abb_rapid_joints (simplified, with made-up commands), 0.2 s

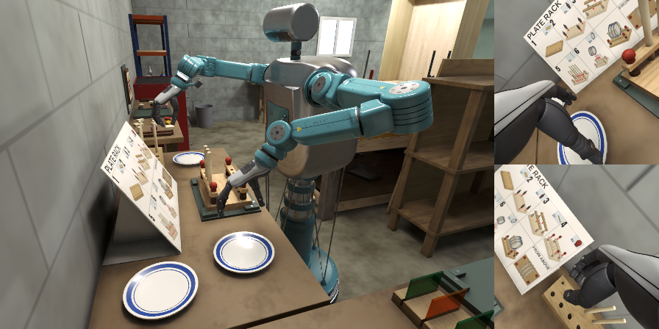R joints 106 31 -90 103 64 -75 64, 554 -77 241, 0 0 -100, 98 21 0, 24, tips 14 27 124, 24 66 125, 6 66 125. L joints 34 95 -48 134 44 -48 61, 401 369 106, 0 0 -100, -100 0 0, 96, tips 15 12 123, 21 -106 124, 4 -106 125. Torso joints 286. Base. Camera 605 1008 516, -30 -87 -39, -95 32 1
T_ROB_R: MoveAbsJ [105.7,30.6,-89.8,102.8,64.2,-74.8,63.9], v10, fine, tool0;
T_ROB_R: g_MoveTo 24.3;
T_ROB_R: Set_thumb [14.5,26.8,124.2];
T_ROB_R: Set_index [23.6,66.0,125.1];
T_ROB_R: Set_middle [6.4,66.3,124.8];
T_ROB_L: MoveAbsJ [34.2,94.7,-48.0,134.0,43.9,-48.0,61.0], v10, fine, tool0;
T_ROB_L: g_MoveTo 96.0;
T_ROB_L: Set_thumb [15.2,12.0,123.1];
T_ROB_L: Set_index [21.2,-105.7,124.2];
T_ROB_L: Set_middle [4.1,-106.2,125.3];
Set_torso [285.8];
Set_base [0.0,0.0,0.0];

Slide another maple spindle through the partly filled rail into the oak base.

T_ROB_R: MoveAbsJ [105.8,35.7,-90.6,98.6,66.5,-70.3,55.5], v300, fine, tool0;
T_ROB_R: g_MoveTo 24.1;
T_ROB_R: Set_thumb [14.6,26.7,124.2];
T_ROB_R: Set_index [23.6,66.1,125.1];
T_ROB_R: Set_middle [6.3,66.4,124.8];
T_ROB_L: MoveAbsJ [34.2,94.6,-48.0,134.0,43.9,-48.0,60.9], v10, fine, tool0;
Set_base [0.0,0.1,0.0];
